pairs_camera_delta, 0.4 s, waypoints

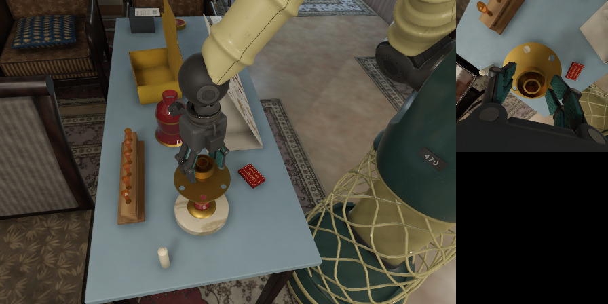R -58 27 674, -8 64 76, 79 -42 44, 68. Base. Camera 747, 7 -65 -76

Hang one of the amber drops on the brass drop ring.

position x=-3 y=-20 z=-26 rotation rx=+0.3 ry=-2.8 rz=-3.4 | base forward=+0 left=+0 turn_left=+0.0
